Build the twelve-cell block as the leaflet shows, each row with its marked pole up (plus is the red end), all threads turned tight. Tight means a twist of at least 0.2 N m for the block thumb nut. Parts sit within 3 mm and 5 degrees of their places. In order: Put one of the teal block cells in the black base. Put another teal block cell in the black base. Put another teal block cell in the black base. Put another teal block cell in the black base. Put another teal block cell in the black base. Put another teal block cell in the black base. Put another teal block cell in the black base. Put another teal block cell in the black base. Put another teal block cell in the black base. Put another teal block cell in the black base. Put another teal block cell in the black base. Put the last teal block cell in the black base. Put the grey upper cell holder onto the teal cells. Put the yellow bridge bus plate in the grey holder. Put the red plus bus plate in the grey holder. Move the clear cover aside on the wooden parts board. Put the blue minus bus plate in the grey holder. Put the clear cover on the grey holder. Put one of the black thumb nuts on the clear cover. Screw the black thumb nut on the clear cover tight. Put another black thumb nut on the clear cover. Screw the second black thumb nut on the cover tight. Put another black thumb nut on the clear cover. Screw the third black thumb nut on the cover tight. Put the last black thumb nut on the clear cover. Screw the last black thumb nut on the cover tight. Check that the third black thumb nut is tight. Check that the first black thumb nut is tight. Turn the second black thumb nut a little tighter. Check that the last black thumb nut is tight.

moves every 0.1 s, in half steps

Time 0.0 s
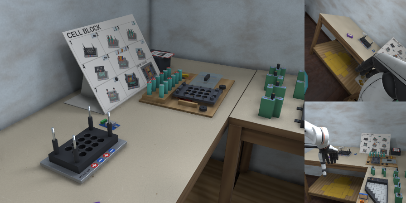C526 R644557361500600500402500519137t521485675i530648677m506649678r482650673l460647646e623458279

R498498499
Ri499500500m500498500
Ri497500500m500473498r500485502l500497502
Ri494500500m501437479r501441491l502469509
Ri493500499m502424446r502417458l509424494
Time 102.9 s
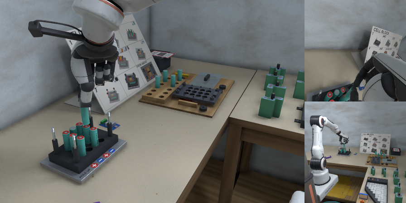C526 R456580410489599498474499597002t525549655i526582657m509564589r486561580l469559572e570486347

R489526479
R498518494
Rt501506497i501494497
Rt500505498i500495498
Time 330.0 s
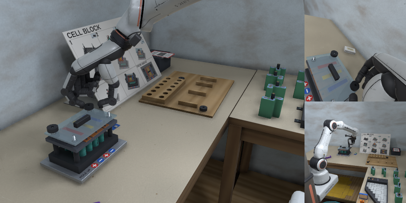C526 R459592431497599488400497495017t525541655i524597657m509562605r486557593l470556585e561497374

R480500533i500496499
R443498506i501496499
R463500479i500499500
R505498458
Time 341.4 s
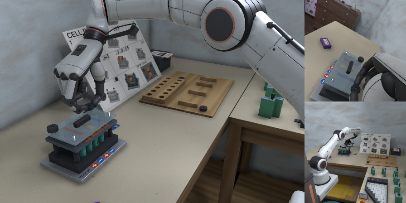C526 R456593428508599490442496418008t524545654i526586656m509561599r486557588l470557579e540525392

R502498500500514500500m500500496r500501496l500501497
R502498500500522500500m500500496r500501496l500501497
R502498500500526500500m500500496r500501496l500501497
R502498500500526500500m500501496r500501496l500501497
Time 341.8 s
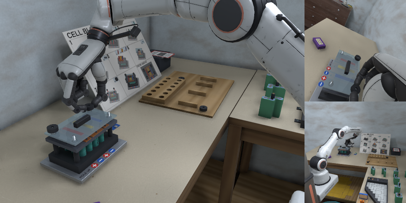C526 R456593428507599489431496428008t524545654i526586656m509561593r486558583l470558575e543520390

R502498500502526502500
R502498498502526502500m500502498r499502498l500501498
R502498498502526500500
R502498500500526500500
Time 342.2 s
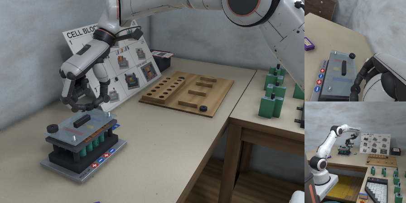C526 R456593428505599488418497443009t524545654i526586656m509563590r486559580l469559573e548512386

R502498500500526502500t503517493m500501499r500502499
R502498500502526502500
R502498500502526500500
R500498500502526500500
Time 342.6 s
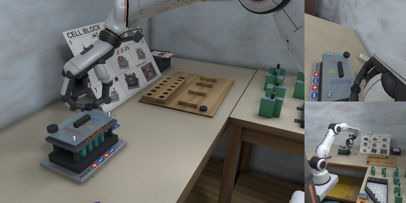C526 R456593428502599487409497460009t523545654i526586656m509564589r486561580l469559572e552506382

R500498500502526502500
R502498500500526502500
R502498500500526500500
R500498502502526500500
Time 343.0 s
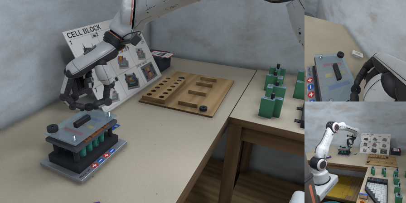C526 R456593428499599487402497478009t523545654i526586656m509564589r486561580l469559572e556501378

R500498500502518500500
R500498502502512500500
R500498502500510500500
R502498502500510500500
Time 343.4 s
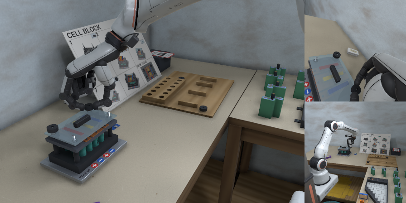C526 R456593428498599487401497489009t522545654i526585656m509564589r486561580l469559572e558499375

R502498502500508500500
R500498502502508500500
R500498502500510500500t506518493
R502498502500510500500
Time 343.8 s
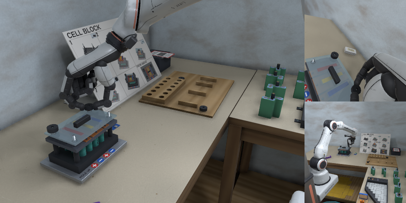C526 R456593428497599488400497496009t522545654i526585656m509564589r486561580l469559572e559497373

R502498502500508500500
R502498502502508500500
R502498500500510500500
R502498500500510500500
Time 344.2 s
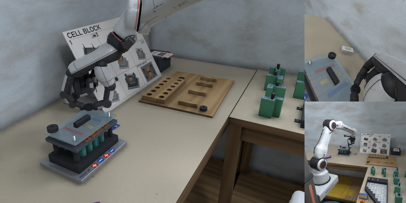C526 R456593429497599488400497501009t523545654i526585656m509564589r486561580l469559572e561496372

R502498500500510500500
R502498498500510500500
R502498498500508500500
R500498500500508500500
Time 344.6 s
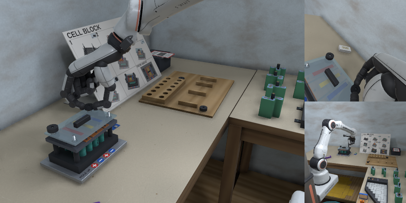C526 R456593429496599488400497509009t522545654i526585656m509564589r486561580l469559572e561495371

R502498500500510500500
R502498500502512502500
R502498498502518500500
R502498498500524500500
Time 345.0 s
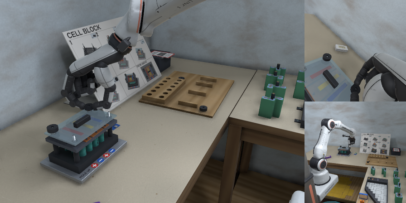C526 R456593429494599489402496518009t522545654i526585656m509564589r486561580l469559572e563494368

R502498498500518500500t507518493
R500498500500512500500
R500498500500510500500
R502498498500496500500
